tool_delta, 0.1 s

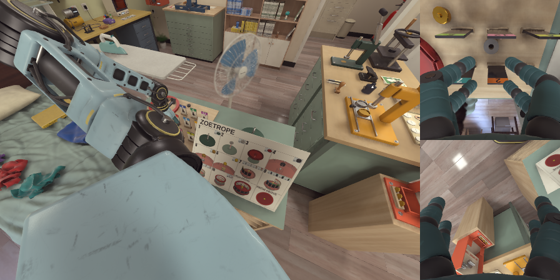R 425 266 -67, 0 100 0, -52 0 85, 112, tips 19 -66 131, 19 66 131, -19 66 131, -19 -66 131. L -205 539 464, 0 100 0, 91 0 -41, 37, tips 19 27 131, 19 -27 131, -19 -27 131, -19 27 131. Base. Head 59 54. Camera 670, 0 81 59, 100 0 0

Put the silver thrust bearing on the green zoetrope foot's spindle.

R500500500500500500500 L500500505500500500501t500500500i500500500m500500500r500500500 B500500500 E499500
